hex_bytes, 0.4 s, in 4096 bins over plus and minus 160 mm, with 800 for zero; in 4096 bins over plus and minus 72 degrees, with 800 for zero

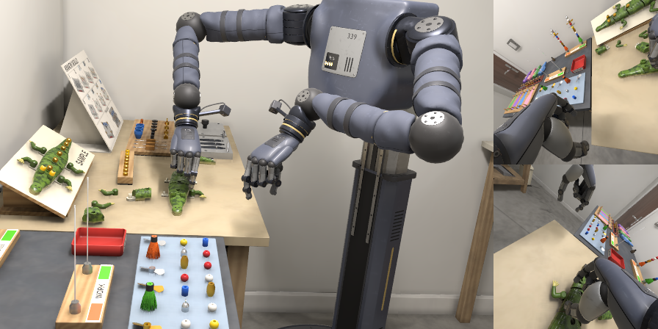R -103 478 1379, 0 100 0, 15 0 -99, 24, tips 15 20 124, 15 74 125, 6 43 74, -10 40 64, -22 39 59. L 70 424 1189, 0 100 0, 81 0 59, 34, tips 15 -13 124, 15 -80 125, 6 -43 74, -10 -41 66, -21 -39 60. Base. Camera 527, 3 29 96, 100 -9 0

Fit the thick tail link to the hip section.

453A947A9801803AF8A6480080080080080080080080080080080080E800800800800800800800800800A56800800800800800800800800800800800800800800800800800800
